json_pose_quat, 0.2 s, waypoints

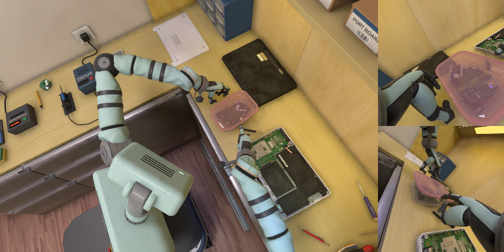R 560 101 49, 7 26 -96, 63 73 25, 0, tips 27 65 79, 36 103 94, 5 34 53. L 572 311 57, 1 -29 -96, -100 -8 1, 19, tips 15 -18 90, 14 -61 90, 5 -37 61. Camera 388 -146 969, 2 41 -91, 89 -41 -17
{"right": {"position": [0.560, 0.101, 0.049], "rotation": [0.010, -0.338, -0.931, -0.137], "gripper": 0.000, "thumb": [0.027, 0.065, 0.079], "index": [0.036, 0.103, 0.094], "middle": [0.005, 0.034, 0.053]}, "left": {"position": [0.572, 0.311, 0.057], "rotation": [0.104, 0.728, -0.669, 0.103], "gripper": 0.019, "thumb": [0.015, -0.018, 0.090], "index": [0.014, -0.061, 0.090], "middle": [0.005, -0.037, 0.061]}}

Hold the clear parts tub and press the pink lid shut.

{"right": {"position": [0.539, 0.101, 0.054], "rotation": [-0.027, -0.309, -0.942, -0.129], "thumb": [0.028, 0.066, 0.079], "index": [0.026, 0.095, 0.101], "middle": [0.004, 0.034, 0.053]}, "left": {"position": [0.573, 0.319, 0.074], "rotation": [0.101, 0.727, -0.671, 0.106], "gripper": 0.011, "thumb": [0.014, -0.021, 0.090], "index": [0.014, -0.059, 0.090]}}
